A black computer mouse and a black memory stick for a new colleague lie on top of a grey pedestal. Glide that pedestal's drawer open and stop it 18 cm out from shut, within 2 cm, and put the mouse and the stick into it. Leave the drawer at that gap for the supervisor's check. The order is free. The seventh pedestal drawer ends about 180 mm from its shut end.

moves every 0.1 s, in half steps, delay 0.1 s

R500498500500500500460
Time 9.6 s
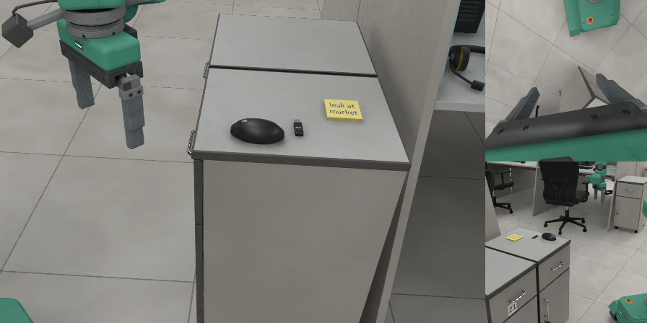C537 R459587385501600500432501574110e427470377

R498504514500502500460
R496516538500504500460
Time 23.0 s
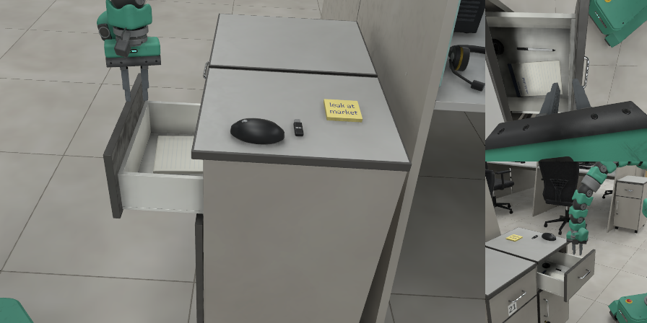C537 R447638486502599490402500479026e425521468

hold
hold
R497498499
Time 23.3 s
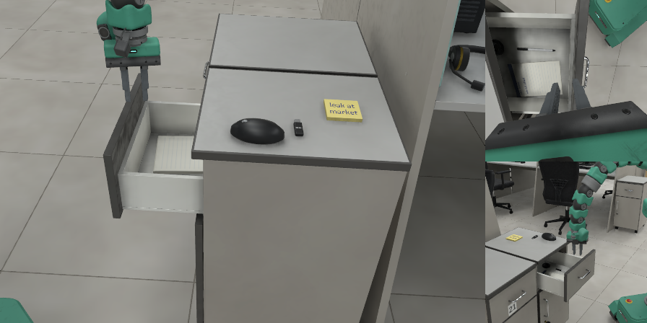C537 R447638486502599489402500479026e424521468

Re499496512
hold
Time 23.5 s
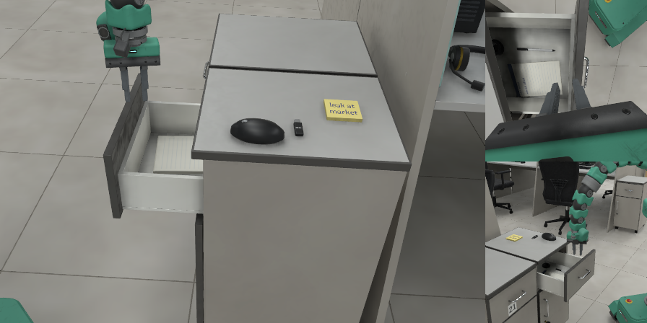C537 R447638486502599489402500479026e424521469

R498496501
Re503498510
hold
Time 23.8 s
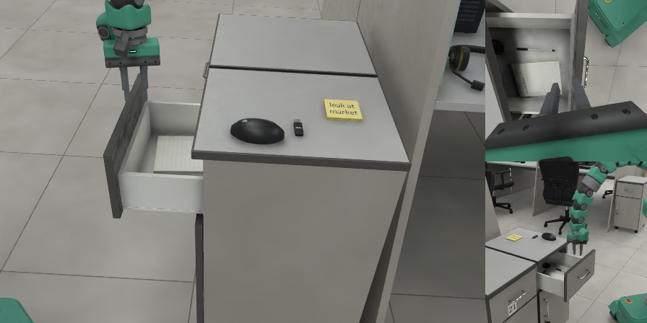C537 R447638486502599489402500479026e424521469

hold
R523490489502496499540
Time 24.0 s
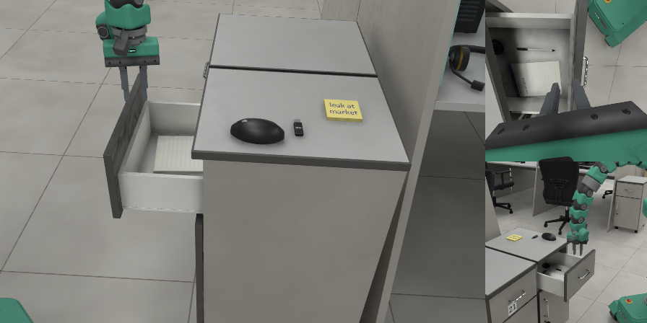C537 R446638486502599489402500479026e424520470

R548480476502488499540
R569472468503472501540
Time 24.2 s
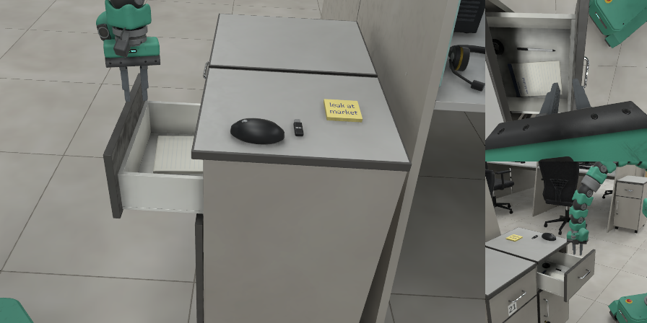C537 R448637485503599489402500478026e425520469

R581468465504456503540
R587470460504448503527
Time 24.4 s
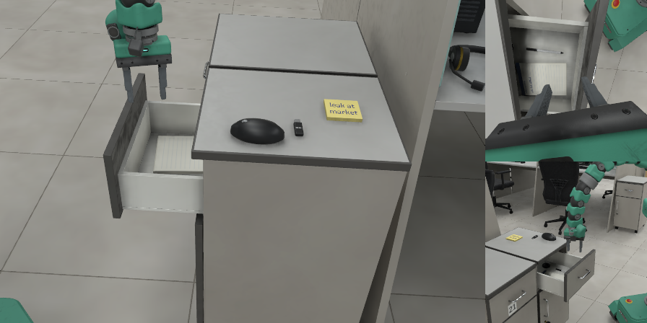C537 R455634482503600491405500469066e430519464

R587472460505444502500
R588474461505444502500
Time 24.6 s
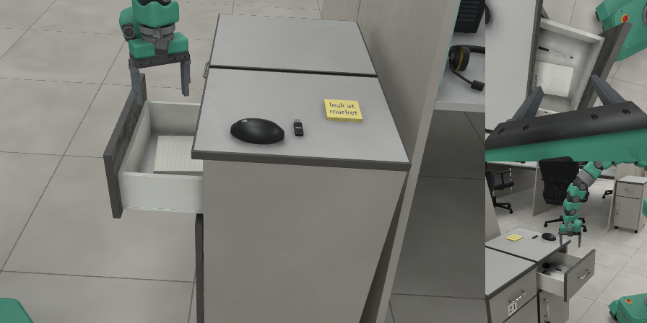C537 R464631478503600493412499452093e435517458

R589476459504444503500
R586482458504444503500
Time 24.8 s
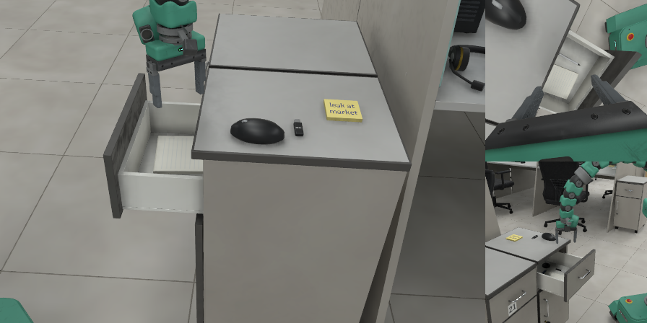C537 R474629473504600496424500435093e440517453

R589482459504444503500
R589482459502444504500
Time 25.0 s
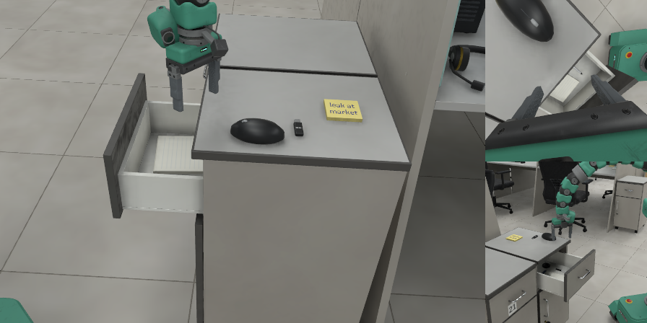C537 R483627469503600498439500420093e445518448

R589480459502446504500
R586486458502452504500
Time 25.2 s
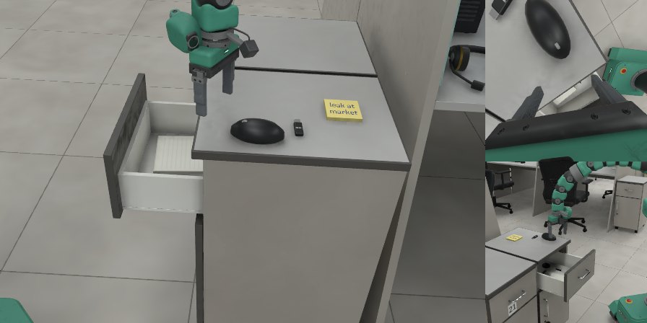C537 R493625464502600499457500410093e450520445

R581494460501460502500
R563506469502476499500
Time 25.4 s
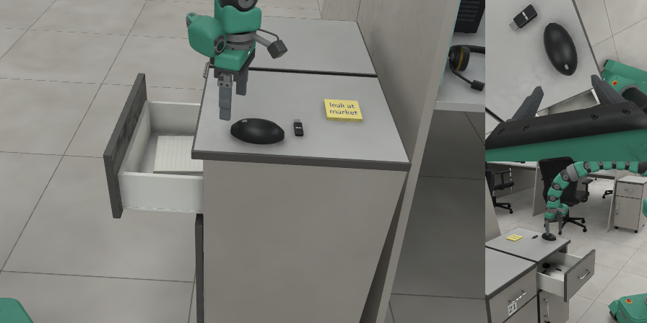C537 R502623460500600500474500403093e456524442

R540518481
R520512490499498498500
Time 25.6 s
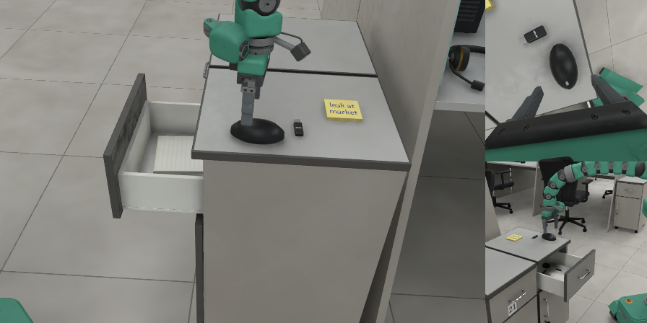C537 R509624456499600500484500401093e460529439

R505506496
hold
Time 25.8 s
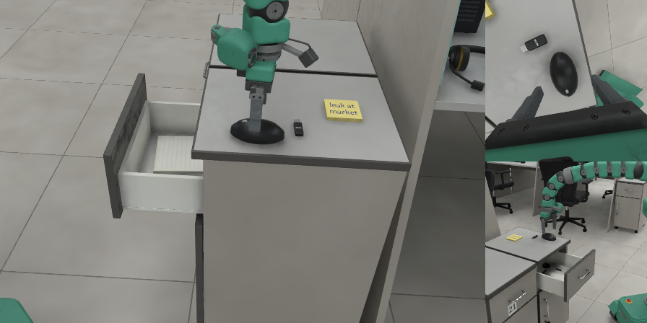C537 R512626455499600500485500401093e461532438

hold
hold
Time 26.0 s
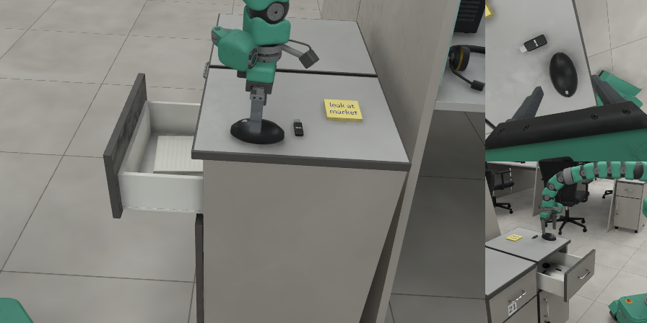C537 R512626455499600500485500401093e461532439

hold
R499496498
R501496497
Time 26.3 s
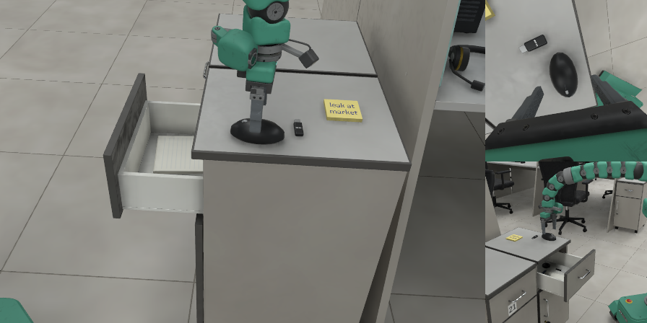C537 R512626455500600500485500401093e461532439

hold
hold
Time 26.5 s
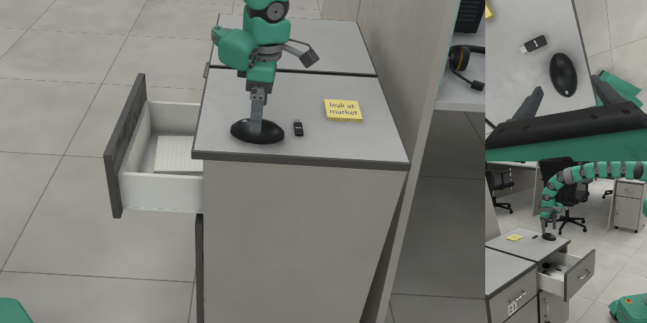C537 R512626455500600500485500401093e461532439

hold
R499514503
R500534504502500499500
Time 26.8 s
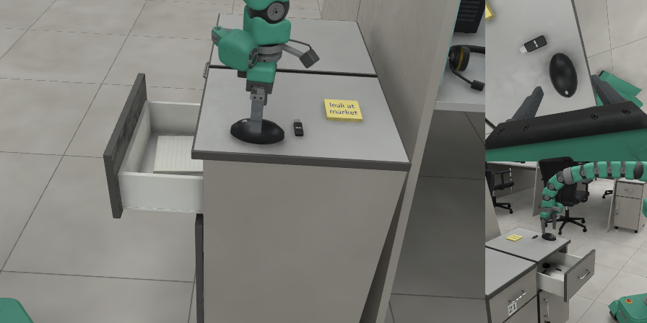C537 R512626455500600500485500401093e461532438

R500544504
R501540502
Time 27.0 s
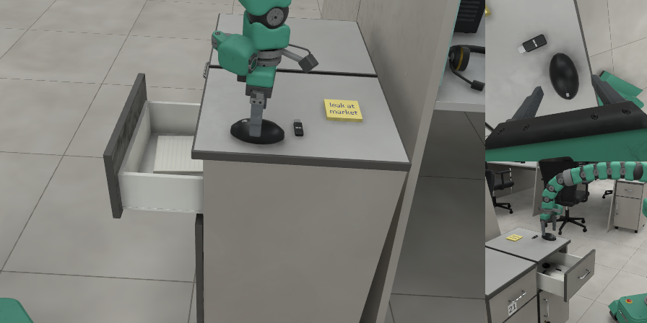C537 R512630455500600500485500401093e461536439

R500532500
R500522500
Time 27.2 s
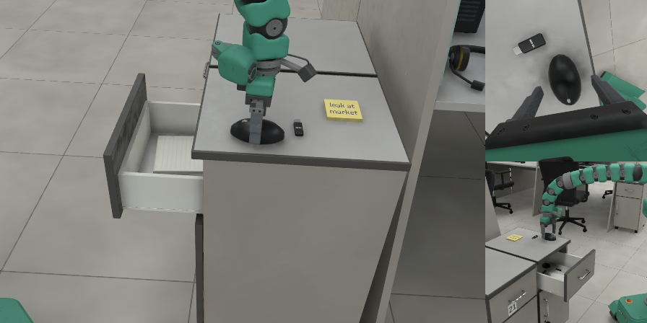C537 R512634456500600500485500401093e462540439

R500508500
hold
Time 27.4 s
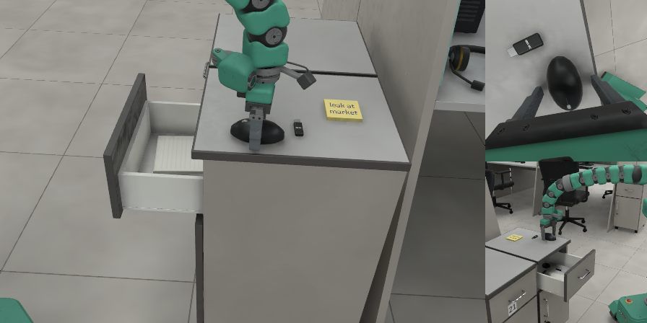C537 R512637456500600500485500401093e462542439

hold
hold
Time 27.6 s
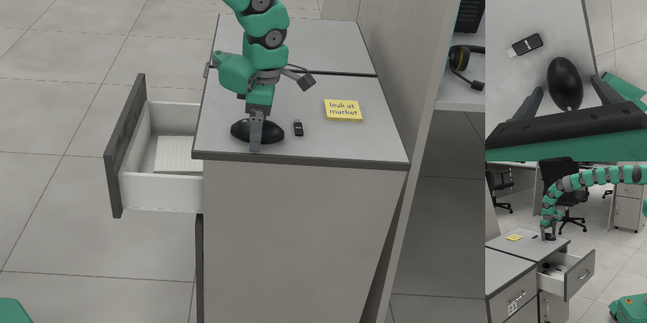C537 R513638456500600501485500401093e462543439

R498498501500500500460
R497496499500500500460
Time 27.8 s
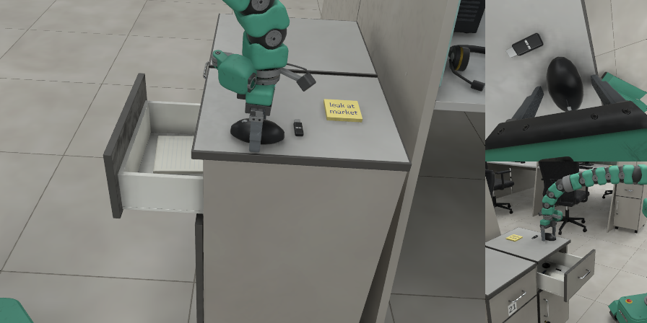C537 R513638456500600501485501401093e462543439

R499496498500500500460
R500496500500500500460
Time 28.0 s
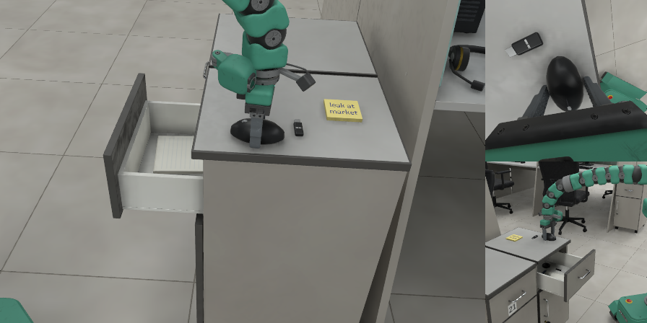C537 R512638456500600500485500401061e462542439

R500494500500500500490
R495474503500500500490
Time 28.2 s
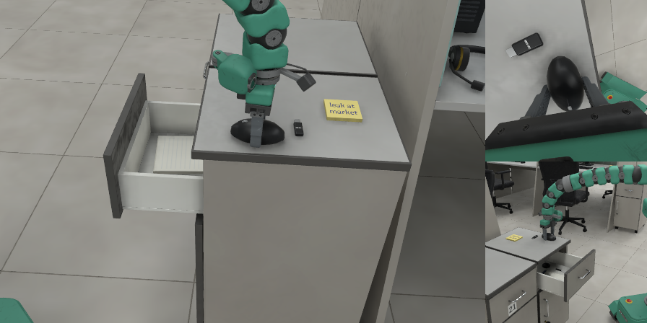C537 R512638456500600500485500401061e462543439

R489454510500504500490
R472450529500518500500
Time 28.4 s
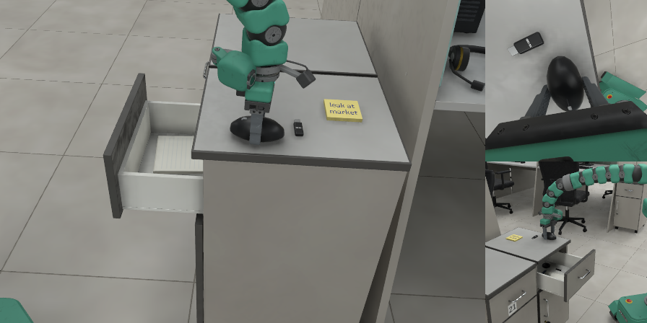C537 R512635456500600500485500401061e462541439

R453464545500532500500
R441478553498544501500e457470543
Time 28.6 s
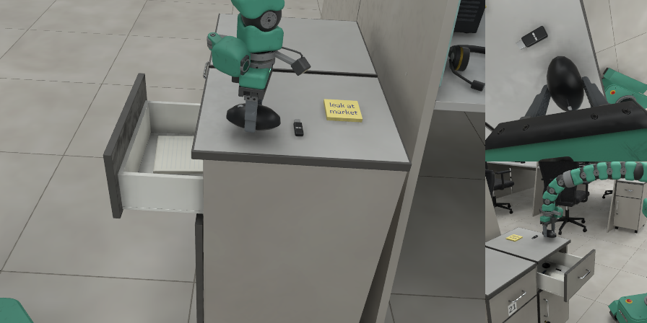C537 R509630460500600501477501403061e460535441

R443488552498550501500e458484545
R445498551498552501500e461492544
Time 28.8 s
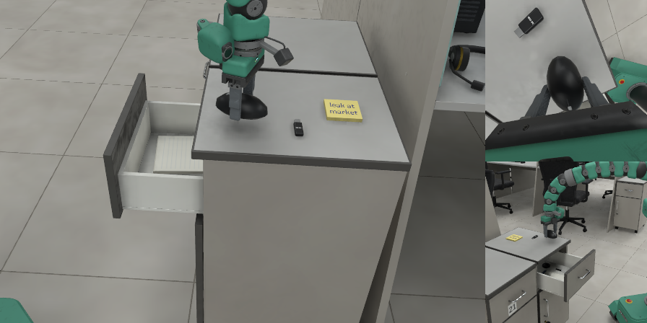C537 R502629466500600500460501408061e456531445

R445496551500554500500e459490540
R446494553500554500500e459492540
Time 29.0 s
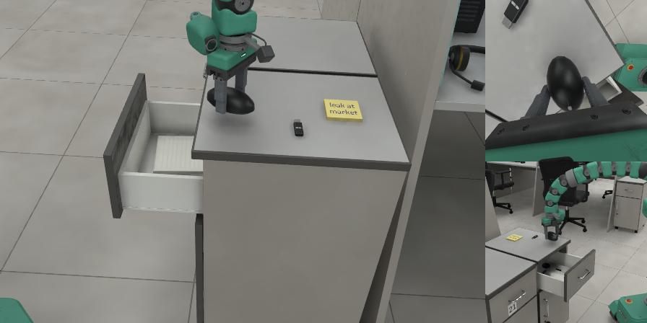C537 R497629472500600500443500418061e451530450

R448492552500554500500e458492536
R448492552500554500500
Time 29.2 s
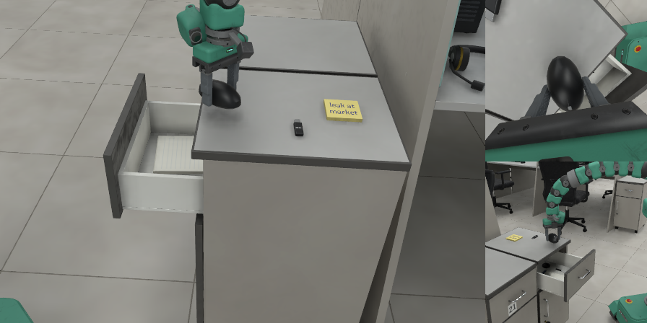C537 R491629477500600500428500431061e447529454

R447494551500554500500
R445496551500554500500
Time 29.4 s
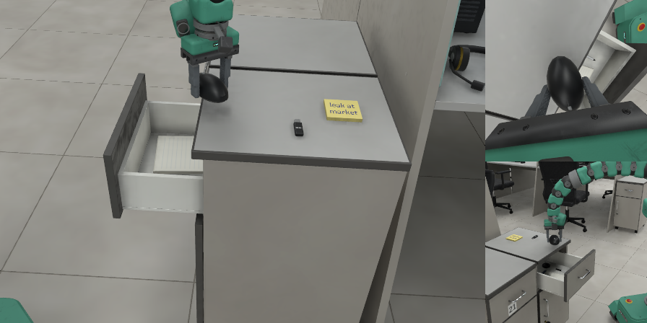C537 R486628483500600500415500447061e442528458

R447496551500554500500
R447494551500554500500
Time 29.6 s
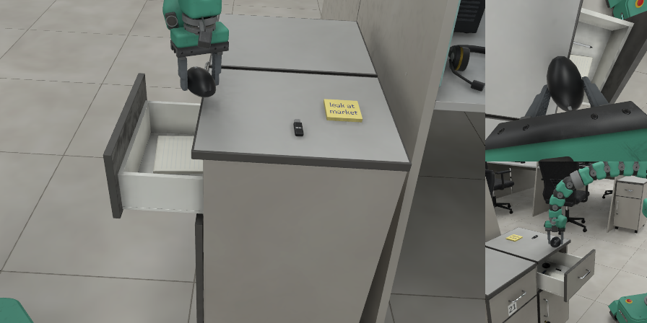C537 R480628489500600500406500465061e438528462

R445498551498554501500e449512541
R449506550497554499500
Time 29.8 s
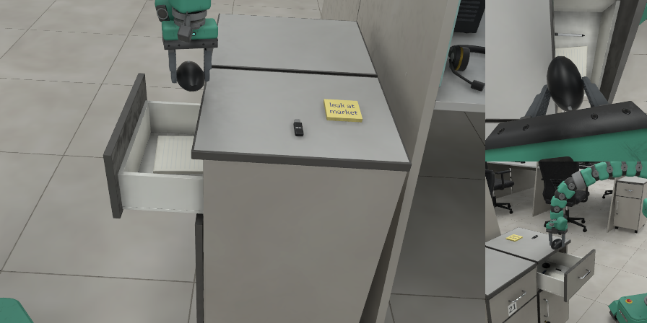C537 R474628494500600500401500484061e433528466

R452520548499552498500
R459544538502548499500
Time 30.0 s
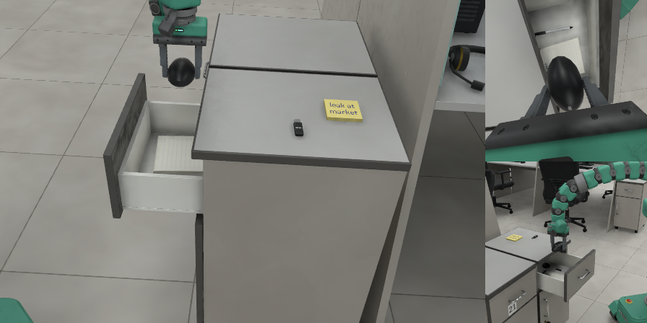C537 R469629500500600499400500504061e428530471

R468564527502542499500
R485568514500526500500
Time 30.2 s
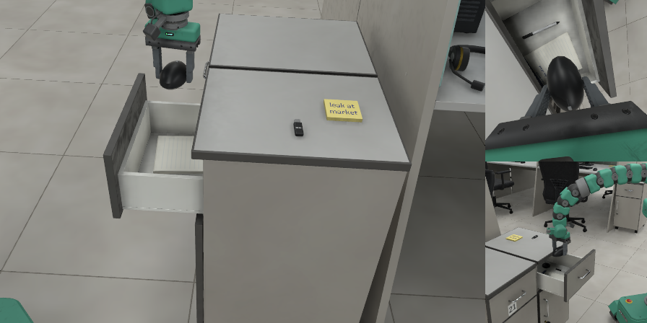C537 R465635504499600500402499521061e424534475

R494556505
R500530500502502499500
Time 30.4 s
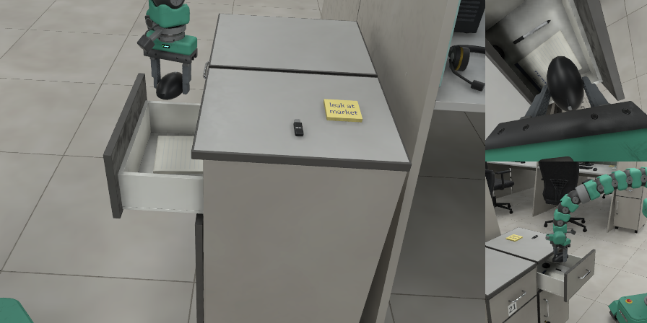C537 R464642505499600499404499529061e422541477

hold
hold
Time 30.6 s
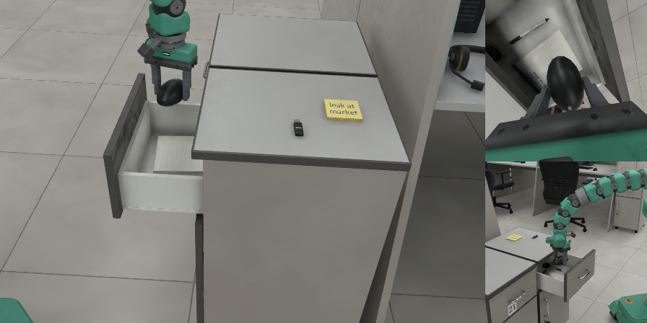C537 R464646505500600500404500529061e423545478

R499496498
hold
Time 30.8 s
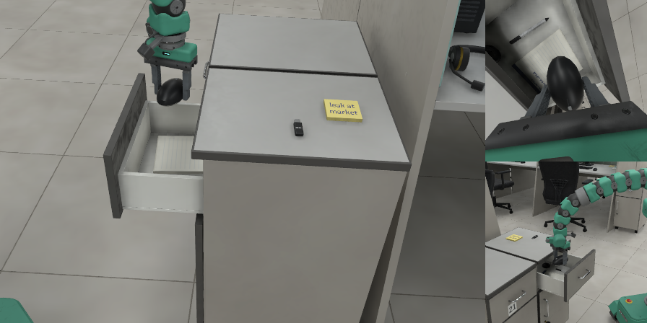C537 R464645505500600500404500529061e423544477

R498510496
R496532493
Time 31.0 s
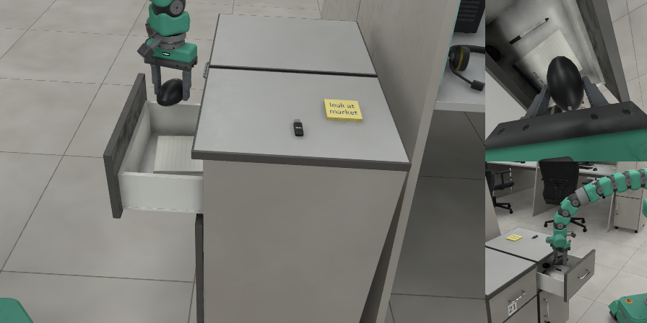C537 R464646505500600500404500529061e423544477

R496554493499500498500
R497564495
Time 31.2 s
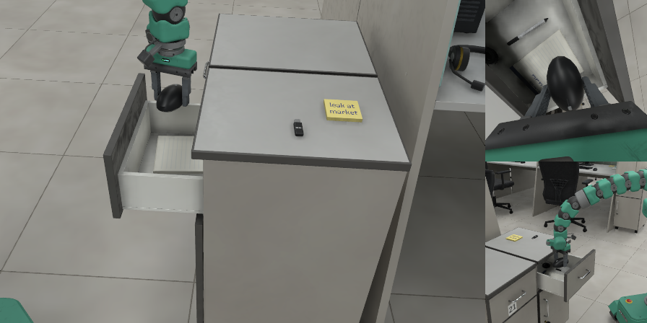C537 R463651504499600500404500529061e423547478

R496568497
R500570496
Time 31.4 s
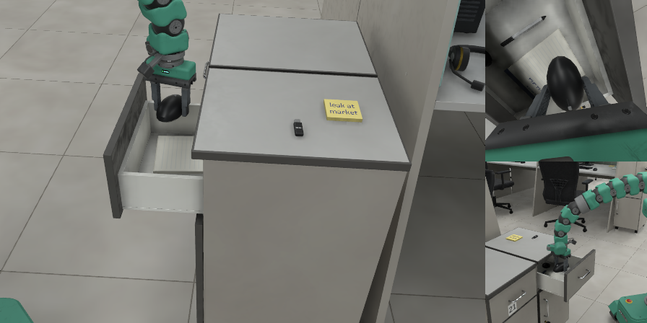C537 R463658504500600499404500529061e423553478

R500568500e519550497
R499568498e529546495
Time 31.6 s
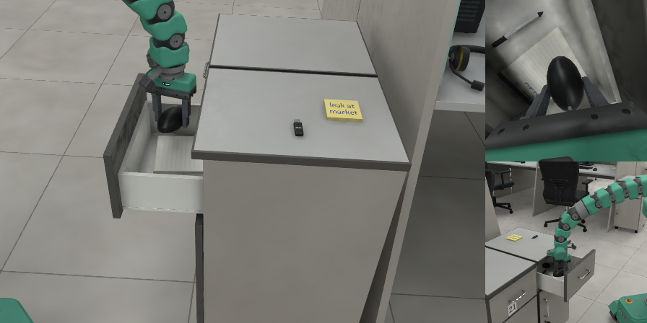C537 R463666504500600499404500529061e424560478

R498560496e529540490
R497550499e518542491
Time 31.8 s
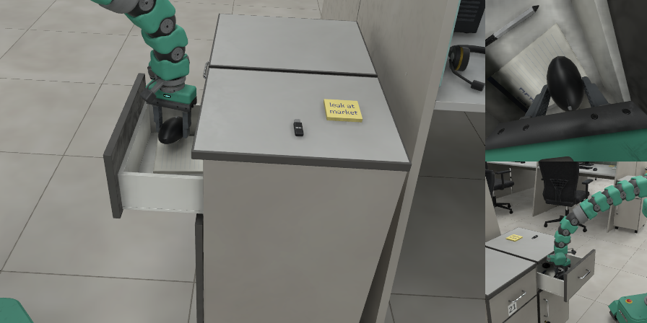C537 R463673504500600499404501529061e426565478

R500534500
R497524499
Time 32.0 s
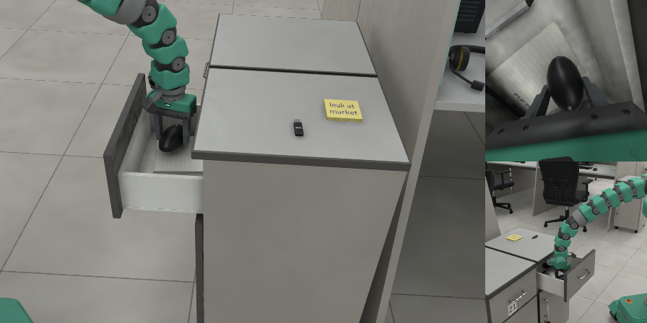C537 R463678504500600499404500529061e428570477

R500514496
hold
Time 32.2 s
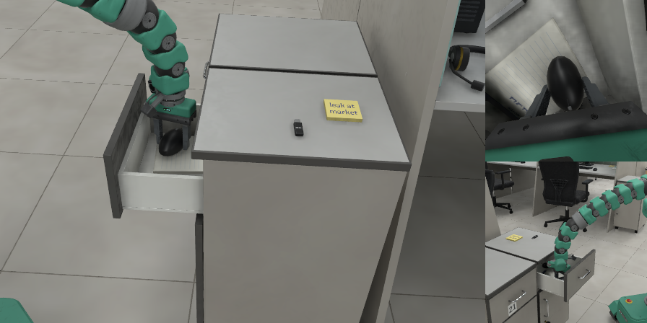C537 R463681504500600500404500529061e428573477

hold
hold
